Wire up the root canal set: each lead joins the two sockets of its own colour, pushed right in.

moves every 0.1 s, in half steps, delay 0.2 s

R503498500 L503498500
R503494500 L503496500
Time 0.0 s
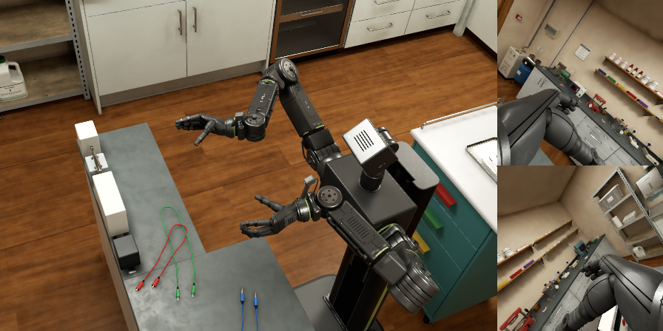C548 R474795544421513440439497579080t513490603i518589604m503590605r489590602l476588586e548798620 L520786466409518537537499593080t513510603i518411604m503410605r489410602l476412586e618791417

R503484500e499486499 L503486500e500486500
R503470500e499470499 L503470500e499472499
R504454499e499454499 L504454499e499456499
R504442499e500446497 L504442499e500450500
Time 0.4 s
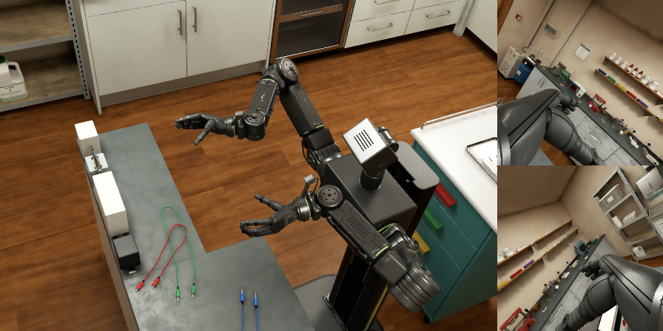C548 R474794544421513440439497579080t513490603i518589604m503590605r489590602l476588586e548798620 L520785466409518537537499593080t513510603i518411604m503410605r489410602l476412586e618790417

R504438499e500444497 L504438499e500448503
R503442500e501446499 L503442500e499448501
R503446500e500448500 L503446500e499450501
R503448500e500450500 L503450500e497450500
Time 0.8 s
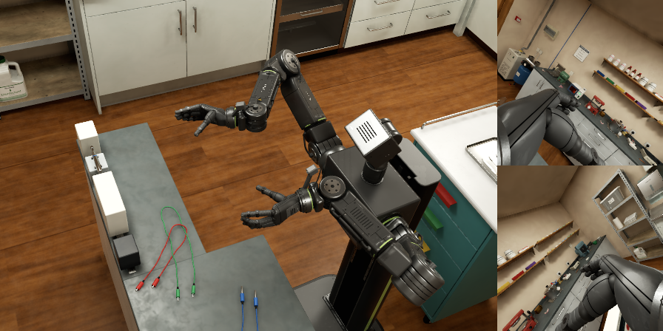C548 R474785543421513440439497579080t513490603i518589604m503590605r489590602l476588586e548789620 L520776466409518537537499593080t513510603i518411604m503410605r489410602l476412586e619782418

R503448500e499450499 L503450500e499450499
R503446500e499448499 L503446500e500450500
R503448500e499450499 L503448500e500450500
R504452502e500450500 L504452502e499452499
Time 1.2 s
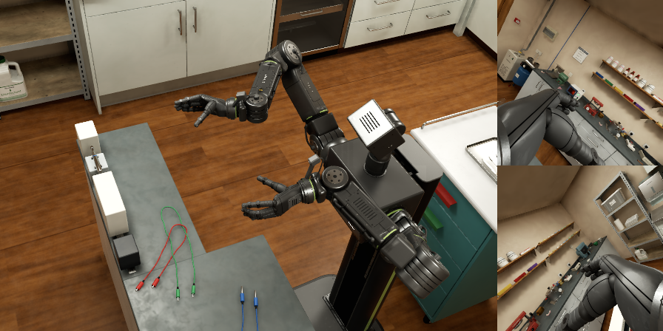C548 R474775544421513440439497579080t513490603i518589604m503590605r489590602l476588586e548780620 L520765466409518537537499593080t513510603i518411604m503410605r489410602l476412586e618773418

R504452502e499450499 L506452500e499452499
R503448500e499448499 L504448499e499450499
R504450499e499448499 L503450500e499450499
R504460499e497454500 L503462500e497454497
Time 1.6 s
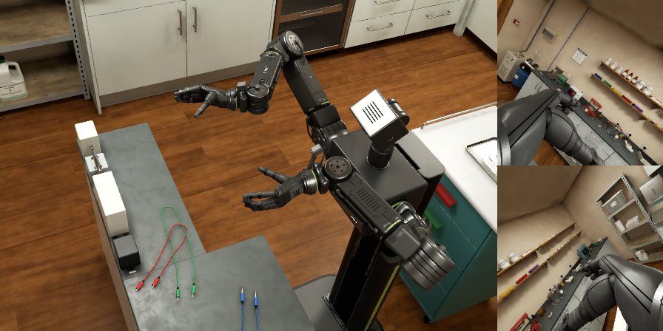C548 R474767544421513440439497579080t513490603i518589604m503590605r489590602l476588586e548771620 L520758466409518537537499593080t513510603i518411604m503410605r489410602l476412586e618764418

Re497470500 L503478500e499470499
R503490500
hold
hold
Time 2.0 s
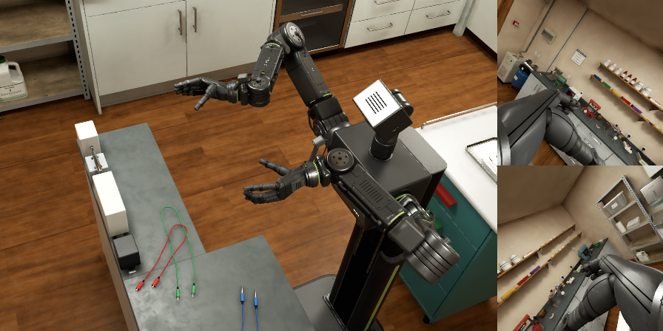C548 R474760544421513440439497579080t513490603i518589604m503590605r489590602l476588586e548763620 L520751466409518537537499593080t513510603i518411604m503410605r489410602l476412586e618756417

hold
hold
B499499505
B498497517
B496494532
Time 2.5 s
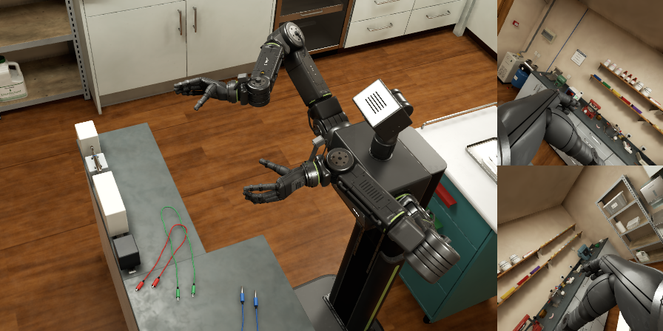C548 R474760543421513440439497579080t513490603i518589604m503590605r489590602l476588586e548763620 L520751466409518537537499593080t513510603i518411604m503410605r489410602l476412586e618756417

B494491547
R504498502 B492489559
B491487567
B490486572
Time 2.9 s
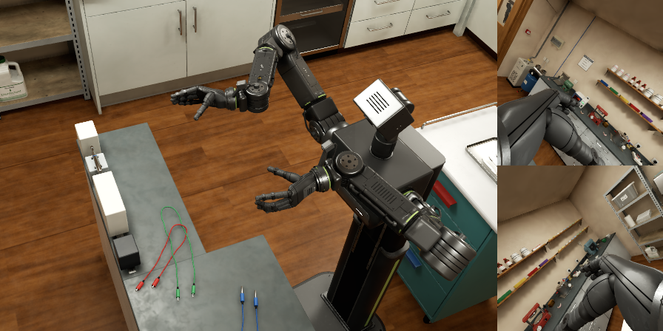C548 R474760533426513434433497574080t513490603i518589604m503590605r489590602l476588586e541763616 L526751459406518529529499596080t513510603i518411604m503410605r489410602l476412586e628755420

B490486574
B490487572
B491488566
B493489557
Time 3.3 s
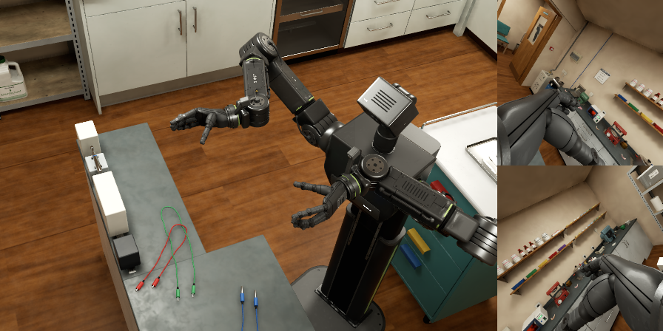C548 R478760506444513418417497556080t513490603i518589604m503590605r489590602l476588586e525763604 L546750447402518506506499600080t513510603i518411604m503410605r489410602l476412586e652755430

B494491545
B496494531
B498497515
hold
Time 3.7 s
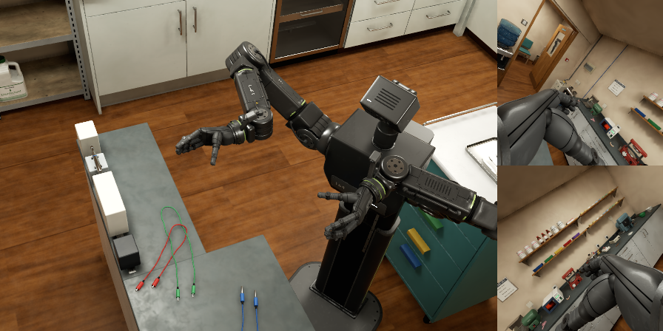C548 R484760489456513411410497544080t513490603i518589604m503590605r489590602l476588586e515763591 L560750441402518492492499600080t513510603i518411604m503410605r489410602l476412586e669756441

hold
hold
hold
hold
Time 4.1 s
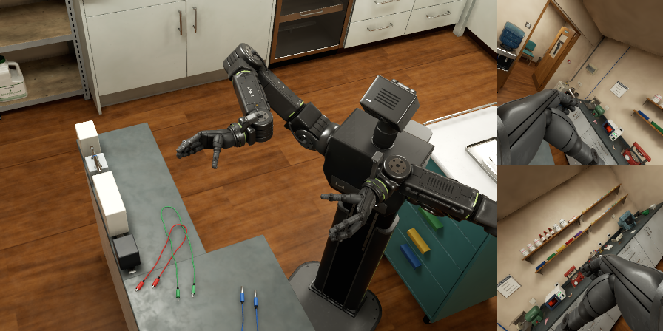C548 R485760486459513410409497541080t513490603i518589604m503590605r489590602l476588586e513763589 L562751440402518489489499599080t513510603i518411604m503410605r489410602l476412586e671756443

hold
Ri499500500m500492500r500497501
Ri497500500m500471494r500480500l501490505
Ri496500500m501454476r501451484l504464503
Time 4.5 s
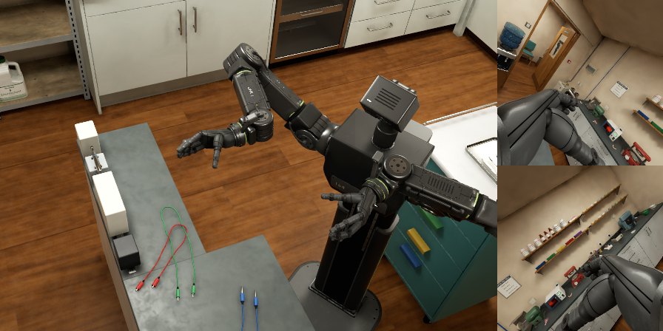C548 R485760487459513410409497541080t513490603i518589604m503589605r489590602l476588586e513763589 L562750440402518489489499599080t513510603i518411604m503410605r489410602l476412586e671755443

Ri496500500m502459464r502450462l506447484
Rm502478468r502468457l505458462
Rr501491473l502482463
Rm500498494
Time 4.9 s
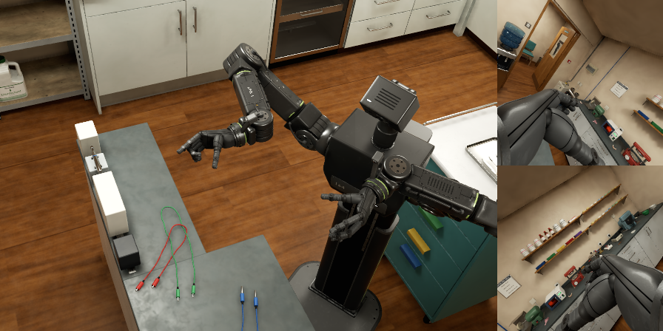C548 R485760486459513410409497541062t513490603i513589604m505540576r491536576l481540581e513763589 L562751440402518489489499599080t513510603i518411604m503410605r489410602l476412586e671755443

Rm500499495r500500498l500501495
R501498501r500500498l501500498
R493500507503502503500
R473502518506504506500r500500498l500500499
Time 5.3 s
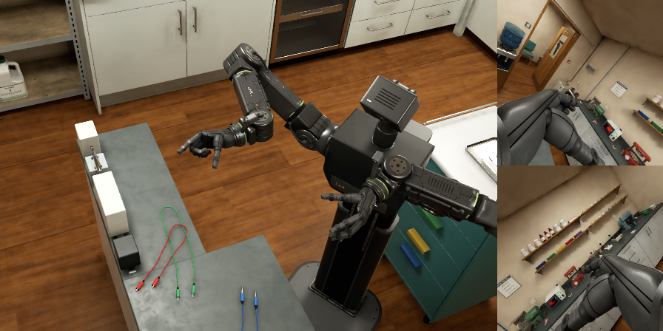C548 R485760487459513410409497541061t513489603i513589604m505537564r491533559l482532552e513763589 L562750440402518489489499599080t513510603i518411604m503410605r489410602l476412586e671755443

R444506534512508510500r500500498
R412514550521514516500l500501499e491538531
R384528569532518522500e491550537
R365548584543522525500r500501499e488564542
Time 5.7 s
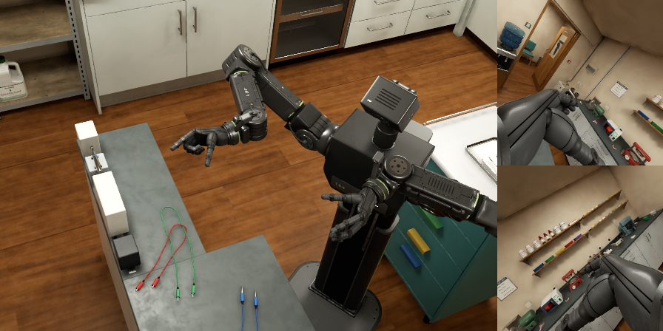C548 R478761490456516412410492544061t513489603i513589604m505536562r491533557l482532551e512766591 L562750440402518489489499599080t513510603i518411604m503410605r489410602l476412586e671755443

R350578595556524524500e482584542
R345614601570524524500e479600533
R349652594584522522500e478616526
R365690579597516521500e477626511
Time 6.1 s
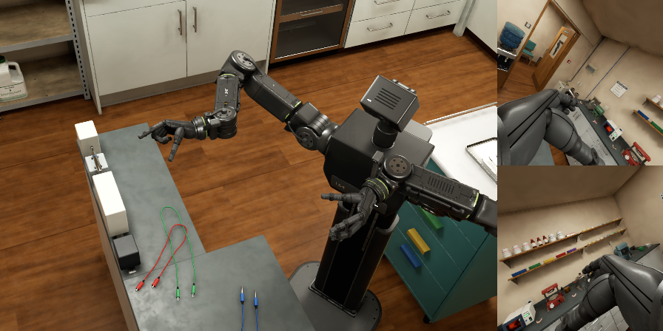C548 R453771505442531425419466548061t513489603i513589604m505536562r491534556l482533550e510777598 L562750440402518490489499599080t513510603i518411604m503410605r489410602l476412586e672755443

R387728552608506518500e476636492
R413762519610498511500e477656470
R444778482588496497500e480670444
R476760443544502480500e487676413
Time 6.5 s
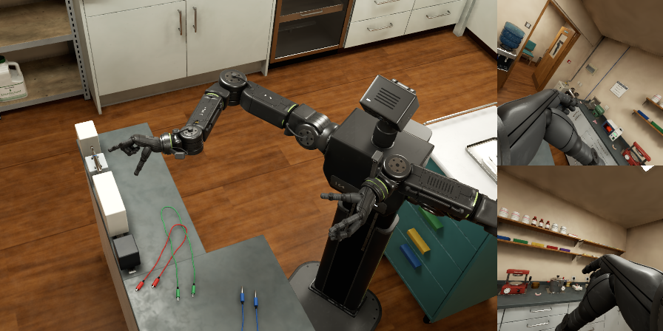C548 R431800517432555452428437529060t513489603i513589604m505536562r491534556l482533550e506798601 L562750440402518490489499599080t513510603i518411604m503410605r489410602l476412586e671755443

R502732424497514465500e497664395
R520706423462530451500e513646391
R536688427445540445500
R550672433443544446500
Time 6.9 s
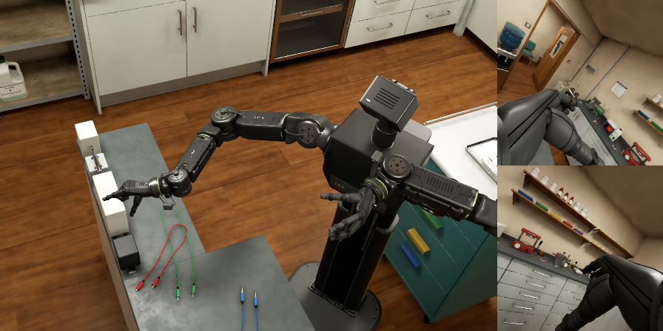C548 R423852510440575474420440511060t513489603i513589604m505536562r491534556l482533550e504828589 L562751440402518489489499599080t513510603i518411604m503410605r489410602l476412586e672755443

R561656439452542449500
R565634444460538455500
R564608451470532462500
R555580462478524471500
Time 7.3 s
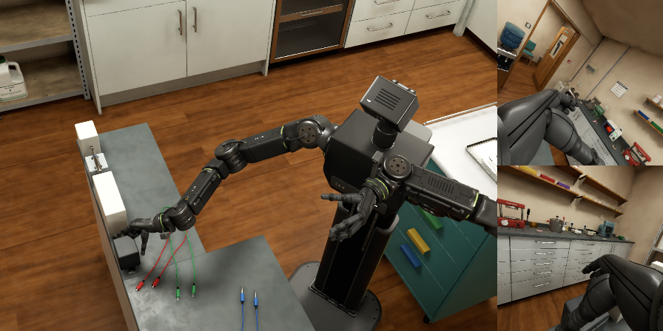C548 R431879499456581462414473543060t513489603i513589604m505536562r491534556l482533550e509848572 L562750440402518489489499599080t513510603i518411604m503410605r489410602l476412586e672755443

R542552474486516480500
R523528486
hold
R503500500
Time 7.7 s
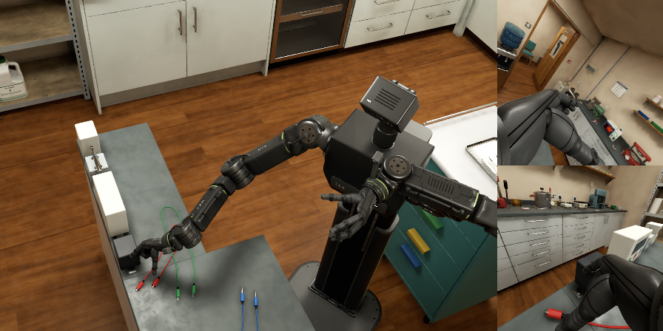C548 R441896491465583456419498559060t513489603i513589604m505536562r491534556l482533550e515857562 L562751440402518489489499599080t513510603i518411604m503410605r489410602l476412586e672755443

hold
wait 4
R503496503
hold
R503496503
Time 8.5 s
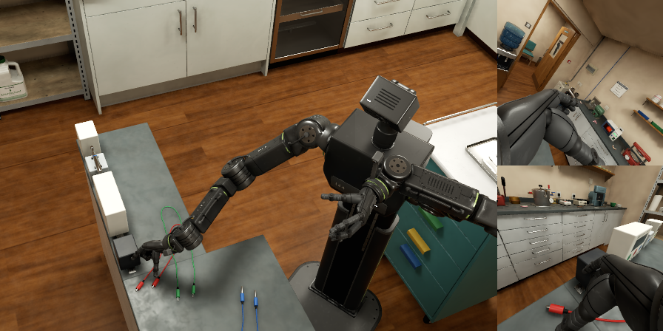C548 R442897490466583455420500560060t513489603i513589604m505536562r491534556l482533550e516858560 L562750440402518489489499599080t513510603i518411604m503410605r489410602l476412586e672755443

hold
hold
R504536502t500503501i500492501
R504568502499502499500t500508501i500487495
R506566500t500511497i500485489
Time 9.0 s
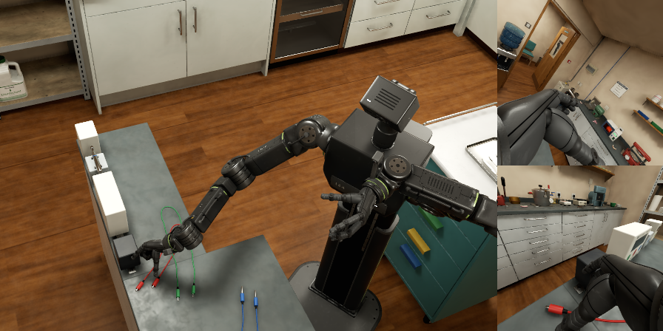C548 R442897491466583455420500560060t513489603i513589604m505536562r491534556l482533550e516858561 L562750440402518489489499599080t513510603i518411604m503410605r489410602l476412586e672755443

Rt500511492i500488487
Rt500511487i501490492
Rt500510489i501490497
Rt500512493i500497499
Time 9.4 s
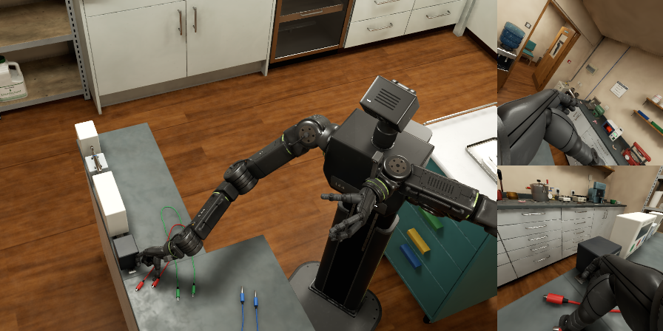C548 R442907490467583455420501560039t513501601i513570595m505536562r491534556l482533550e518860558 L562750440402518489489499599080t513510603i518411604m503410605r489410602l476412586e672755443

Rt500508498i500499499
R501498501t500506499i501491498m500500499r500500499l500500499
Rt500498500i500498500m501500500r500500499l500499500
Rt501502500i500499501m500500501r501500500
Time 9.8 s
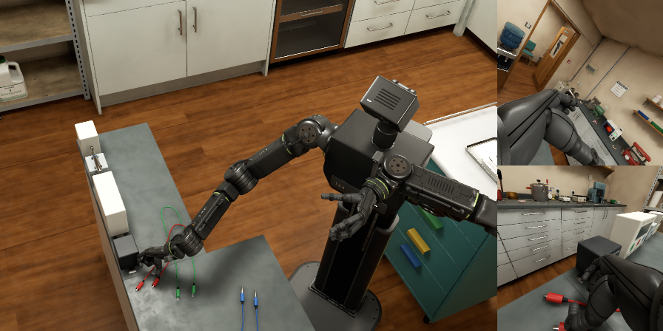C548 R442907491466583455420501561023t513515591i513563591m505536562r491534556l482533550e518860558 L562750440402518489489499599080t513510603i518411604m503410605r489410602l476412586e672755443

R500502497i500499501m500500501r500500501l500500501
R492516483501500501500t501504500i501495501
R485532467t501504500
R481542460t500505500i500495500
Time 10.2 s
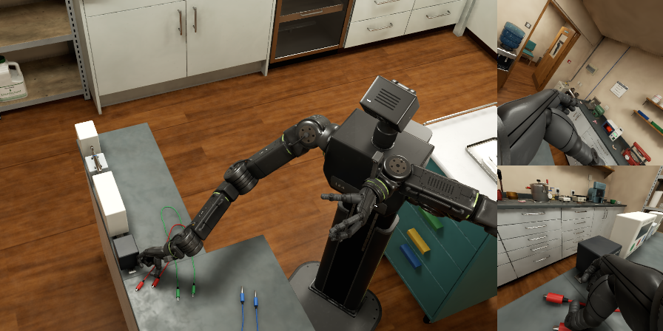C548 R442907490466583455420501561019t514517591i514560592m505536563r492534555l482532550e518860558 L562750440402518489489499599080t513510603i518411604m503410605r489410602l476412586e672755443

R484540466i500494500
R492534477t500503500
R499524490t501503500i501494500
Rt501503500i501494500
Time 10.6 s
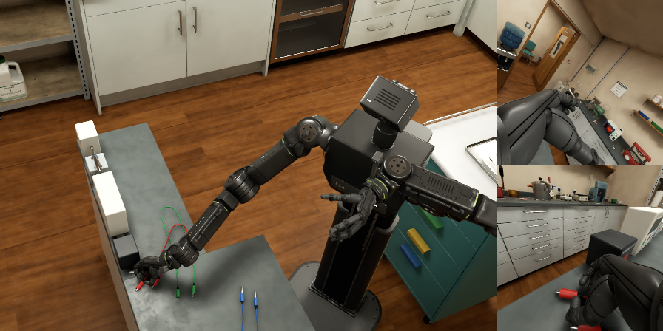C548 R439914484466583456420500561010t514522591i515553592m505536563r492534556l482533550e519859547 L562751439402518489489499599080t513510603i518411604m503410605r489410602l476412586e672755443

R501504501500498500500t500504500i501494500
Rt500506497i501493496m500500499r500500499l500500499
Rt501517491i503484488m500500498r500500497l500500498
Rt503525484i505477481m500500497l501500498
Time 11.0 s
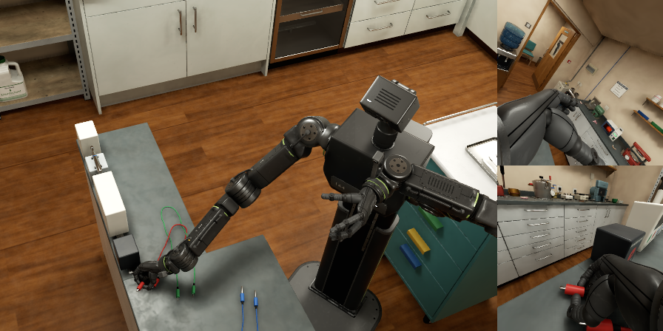C548 R438917483466583456420500560005t515525591i516548593m505536563r492534556l482533550e520858543 L562750440402518489489499599080t513510603i518411604m503410605r489410602l476412586e672755443

Rt504526483i506477481m500500497r500500497l501500498
Ri505478482m500500497l501501498
R504498502m500500497r500500498
Ri506477481r500500498l500500498
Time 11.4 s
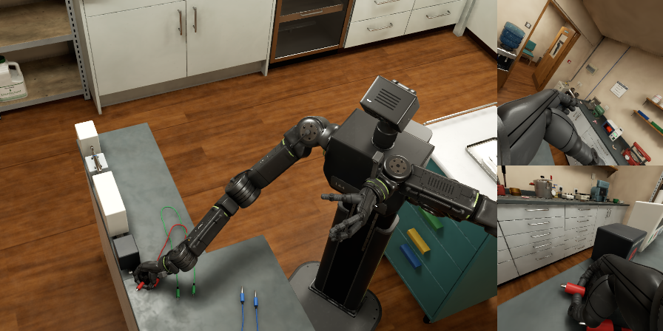C548 R438917483467583456420500560002t515526591i516546591m505536560r492534553l482533548e520858542 L562751440402518489489499599080t513510603i518411604m503410605r489410602l476412586e672755443

R508492509500502500500t504526482m500500497r500500498l500500498
R519478526499506499500t503523485i505479484r500500498e496510548
R534460550496510496500t502519489i504482488m500500498r500500498l500500498e496516586
R550446576494512494500t501515492i503485492m500500498r500501498e497516616
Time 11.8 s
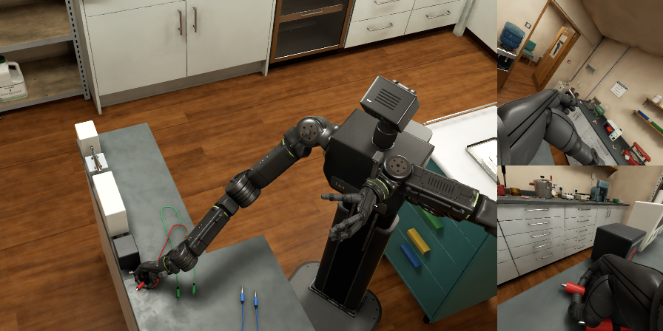C548 R439917483467583456420500560002t515527591i516546591m505536556r492534551l482534546e520858543 L562750440402518489489499599080t513510603i518411604m503410605r489410602l476412586e672755443

R557438595495514491500t502518490i504483489r500501498l500501498
R555440608493516490500t502520488i504481486m500501498
R546446616493516490500t502522486i505479483r500501499
R538454621493518490500t503524484i506477481
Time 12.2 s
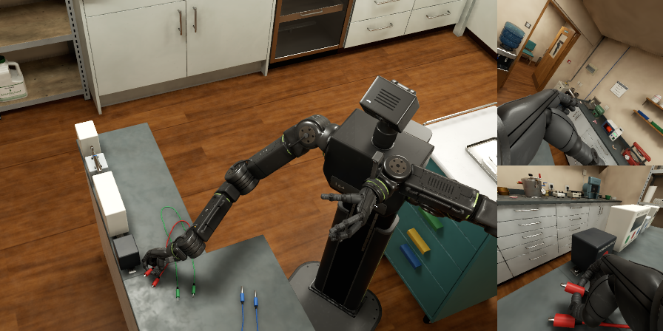C548 R444911492466583456424503565002t515526591i515547592m505536554r492534548l482534544e519861562 L562750440402518490489499599080t513510603i518411604m503410605r489410602l476412586e672755443

R526462627495518489500t503526482i506476479e507466615
R516472631493520487500r499501499e507456609
R504480632493520487500
R489488631492520488500
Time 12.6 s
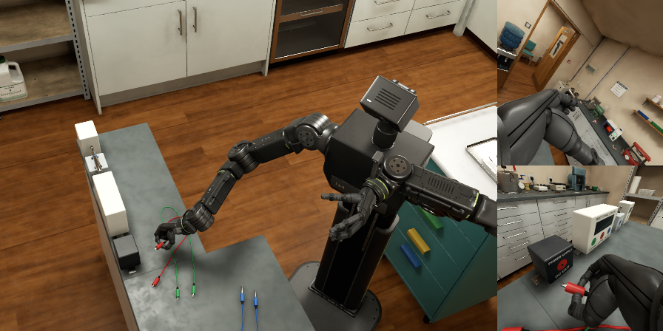C548 R453901515467583456432512573002t515527591i516546592m505537552r492535547l482535543e521858584 L562750440402518490489499599080t513510603i518411604m503410605r489410602l476412586e672755443

R474496629492520488500
R459506625493522487500
R442516616493522487500e499474528
R425524601493524487500e486482502
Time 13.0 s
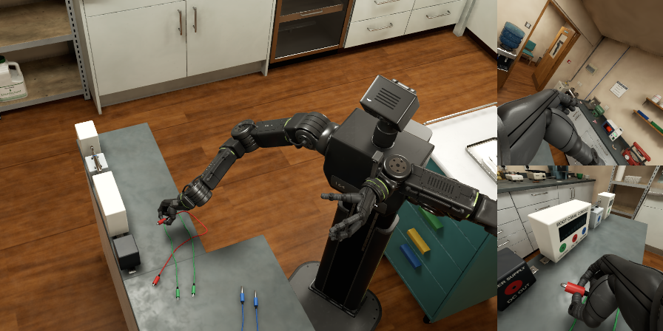C548 R452899536468583455441519578002t515527591i516546592m505537552r491536547l482535543e523850600 L562750440402518490489499599080t513510603i518411604m503410605r489410602l476412586e672755443

R412530584492522488500e471492475
R401532564493522490500e459502445
R404530544495518491500
R420524526496516493500
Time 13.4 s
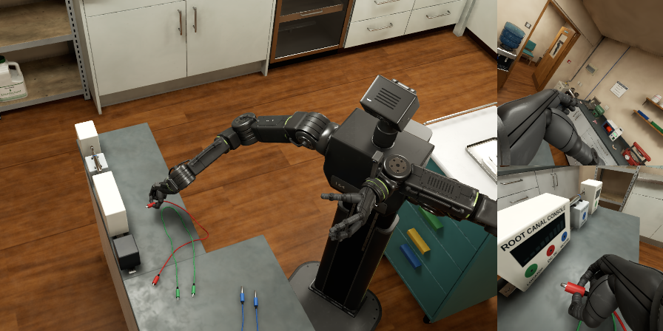C548 R439903557469584455456529585002t515527591i516546592m505537552r491536547l482535543e522847602 L562750440402518489489499599080t513510603i518411604m503410605r489410602l476412586e671755443

R445516511
hold
R492500500
Rt504525483i506477481
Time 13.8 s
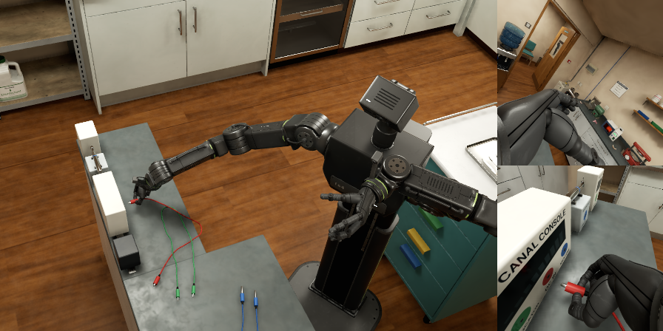C548 R423908563469584455466534587002t515527591i516546592m505537552r491536547l482535543e514848590 L562751440402518489489499599080t513510603i518411604m503410605r489410602l476412586e672756443

Rt503521487i505480485m500501499l500501499
R503498500t502517490i504484489r500501499
Rt501514493i503486492
hold
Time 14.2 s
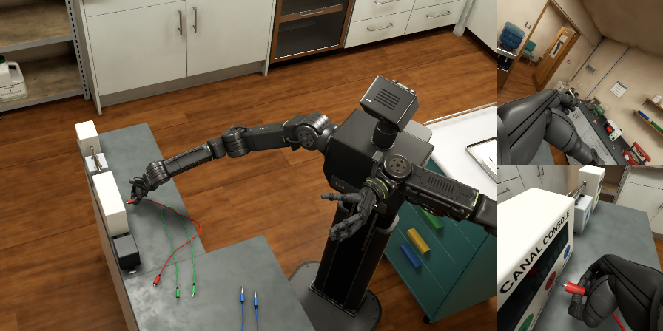C548 R422909563469584456466534588002t515527591i516546592m505537552r491536547l482535543e513848588 L562750440402518489489499599080t513510603i518411604m503410605r489410602l476412586e672756443

R504498499m500500501l500500501
hold
hold
hold
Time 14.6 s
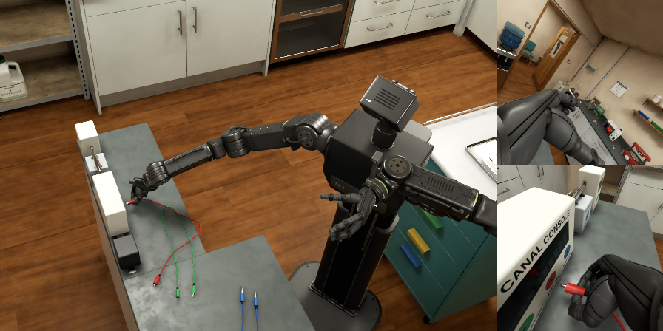C548 R422909563469584456466533588004t515526591i515546593m505538551r491537546l481536542e514848588 L562750440402518489489499599080t513510603i518411604m503410605r489410602l476412586e672756443

R493500498502508496500
R485500495503512492500
R482498492
R485498490502506496500
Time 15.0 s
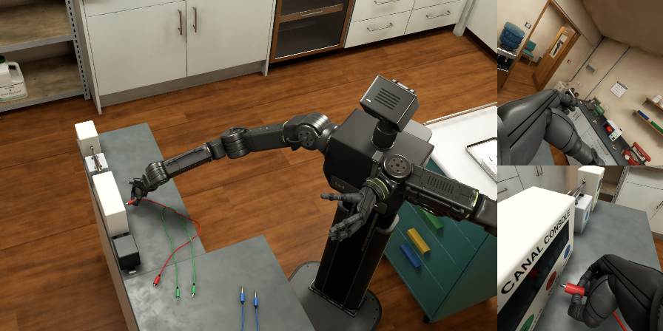C548 R421909563469585457468534589004t515526591i515546593m505538552r491537546l481536543e513848587 L562750440402518489489499599080t513510603i518411604m503410605r489410602l476412586e672756443

R485498490
R486496491
R492496494
R497496494t503516492i504485490r500500501l501499500
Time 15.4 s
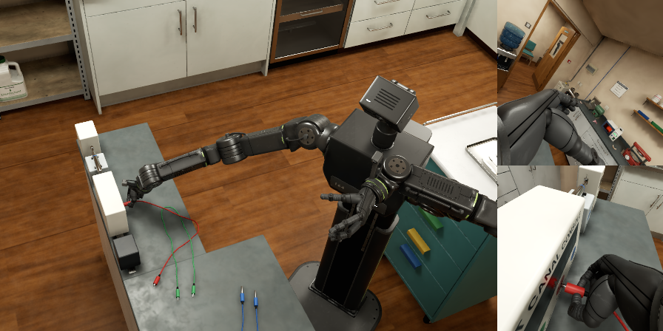C548 R418909561470586459473534590004t514526591i515546593m505538552r491537546l481536543e510847579 L562751440402518489489499599080t513510603i518411604m503410605r489410602l476412586e672756443

Rt503518490i504483488
Rt504521488i505481485
Rt504523486i505479483
Rt505526483i506477480
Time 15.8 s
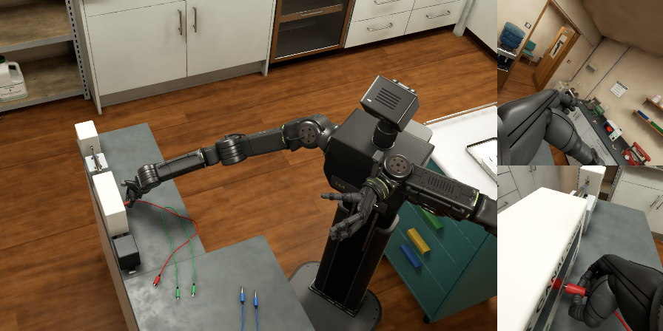C548 R417909561470586459473534590003t514526591i515546592m505538552r491537547l481535543e509846576 L562750440402518489489499599080t513510603i518411604m503410605r489410602l476412586e671756443

R494498494t505527482i506476479
R489498491
R485498487
R482496487
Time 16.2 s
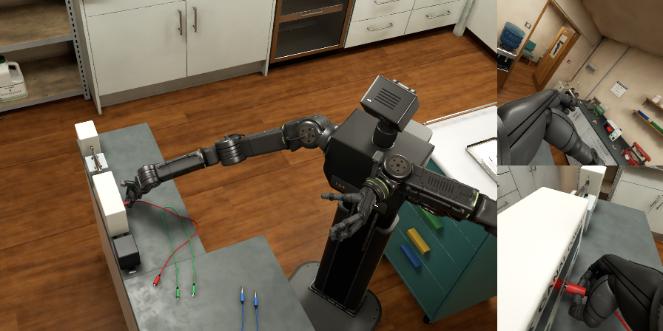C548 R417909560469586459473534590003t514527591i516546592m505538552r491537547l482535543e508846576 L562750440402518489489499599080t513510603i518411604m503410605r489410602l476412586e671756443

R486496488
hold
hold
hold
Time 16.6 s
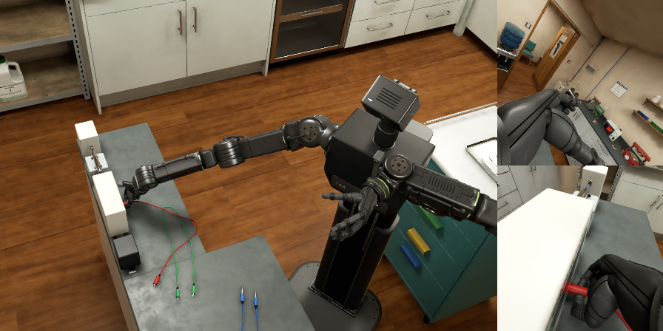C548 R415909560470586459473534590002t512528590i515547592m505538552r491537547l482535543e506844571 L563750440402518489489499599080t513510603i518411604m503410605r489410602l476412586e671756443

hold
R500498497t505520488i505480485
R504498502t502507497i502492496
R504496502t500499500i500500501
Rt500499500i500501500
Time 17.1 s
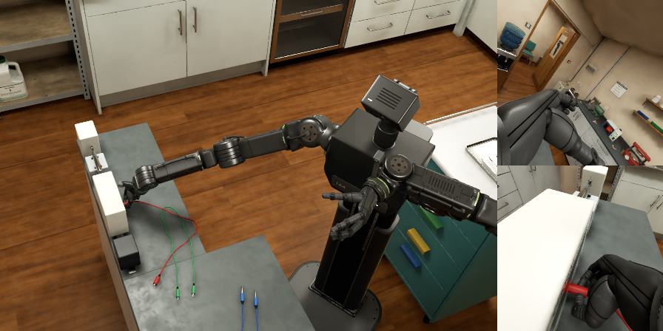C548 R415909560469586459473534590002t511528590i515547592m505538552r491537547l482535543e506844571 L563750440402518489489499599080t513510603i518411604m503410605r489410602l476412586e671756443

R503498500t500498500i499501500
Rt500498500i499501499
Rt500494501i499506499m500499501r500499501l500500501
Rt501489501i498513498m500499505r500500503
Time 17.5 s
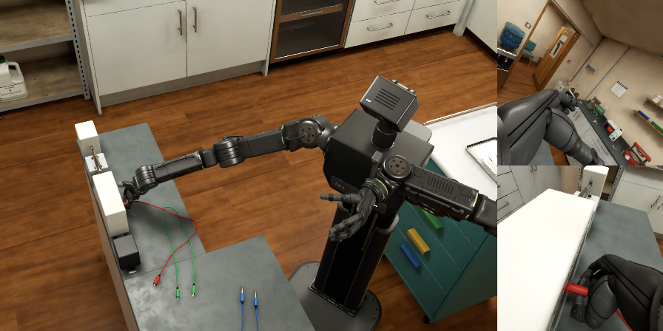C548 R415909559469586459473534590006t511526590i515550593m505538552r491537547l482535543e507845573 L562751440402518489489499599080t513510603i518411604m503410605r489410602l476412586e671756443

Rt502492501m500498506r500499504l501498504
R504496502t502498499i499506499m500499506r500498506l500499503
R506496503i500501500m500500505l501499505
Ri500499500r500500502
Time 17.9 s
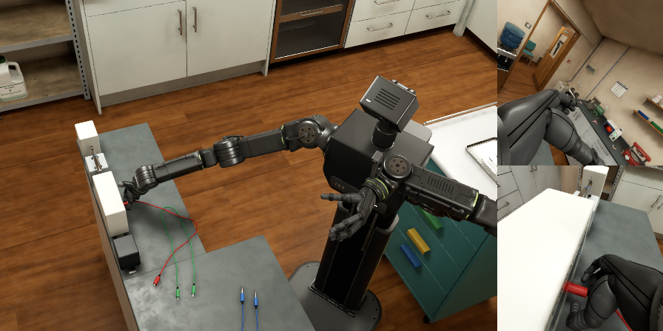C548 R415909560470586459473534590020t512516591i514561591m505537558r491536550l482534545e507845574 L562750440402518489489499599080t513510603i518411604m503410605r489410602l476412586e672756443

Rm500500502r500500502l501499502
Rm500500501l500500501
Rl500500501
hold
R504492502
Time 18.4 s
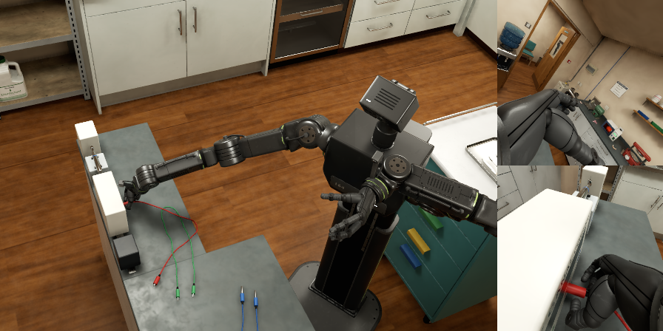C548 R416909560469586459473534590018t513518590i514561591m505537562r492534555l482533550e508845574 L562750440402518489489499599080t513510603i518411604m503410605r489410602l476412586e672756443

R506486503
R508476509
R512462513
R524460505500494503500
R539466483504482507500
